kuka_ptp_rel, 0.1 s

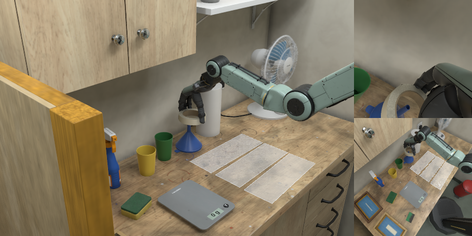R joints -46 42 61 -5 -68 9, 610 548 162, -1 -1 -100, 79 61 -2, 103, tips 20 -4 149, 27 119 150, 5 119 150, -16 114 145. Torso joints 824. Camera -808 620 842, 90 -1 -44, -1 -100 0

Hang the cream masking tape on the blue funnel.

PTP_REL {A1 0.18, A2 1.37, A3 -2.79, A4 0.05, A5 1.43, A6 -0.04}
GRIP(88.7)
